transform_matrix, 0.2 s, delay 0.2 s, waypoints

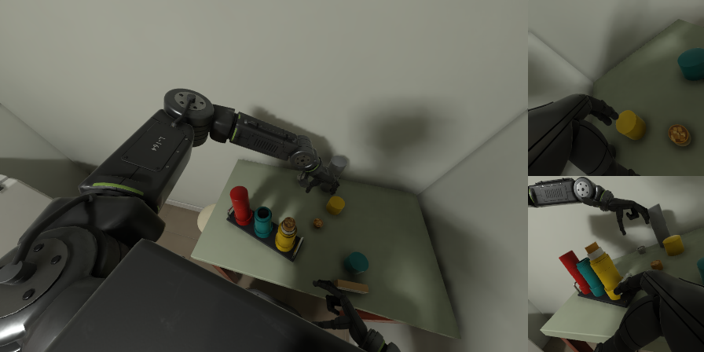R 198 -88 102, -17 92 -35, 98 18 0, 77, tips 13 -6 105, 20 84 105, 5 84 105, -8 34 55, -18 32 50. L 515 -19 154, -1 1 -100, -39 92 1, 73, tips 12 3 104, 20 -82 105, 5 -82 105, -8 -34 56, -18 -33 50. Base. Head 23 52. Camera 122 29 672, 57 24 -78, 39 -92 0
right matrix: -0.061 0.984 -0.166 0.198 0.340 0.177 0.924 -0.088 0.939 0.000 -0.345 0.102; gripper: 0.077; thumb: 0.013 -0.006 0.105; index: 0.020 0.084 0.105; middle: 0.005 0.084 0.105; ring: -0.008 0.034 0.055; little: -0.018 0.032 0.050
left matrix: -0.923 -0.385 -0.010 0.515 -0.386 0.923 0.010 -0.019 0.005 0.013 -1.000 0.154; gripper: 0.073; thumb: 0.012 0.003 0.104; index: 0.020 -0.082 0.105; middle: 0.005 -0.082 0.105; ring: -0.008 -0.034 0.056; little: -0.018 -0.033 0.050
base: 0.000 0.000 0.000
head: 0.400 0.900

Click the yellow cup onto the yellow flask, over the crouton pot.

right matrix: -0.057 0.985 -0.165 0.198 0.341 0.175 0.924 -0.088 0.938 -0.003 -0.346 0.102; thumb: 0.014 -0.006 0.105; ring: -0.008 0.034 0.054
left matrix: -0.858 -0.514 0.000 0.561 -0.514 0.858 0.005 -0.102 -0.003 0.005 -1.000 0.099; thumb: 0.012 0.004 0.104; index: 0.020 -0.083 0.105; middle: 0.005 -0.083 0.105; ring: -0.008 -0.034 0.055; little: -0.018 -0.033 0.049
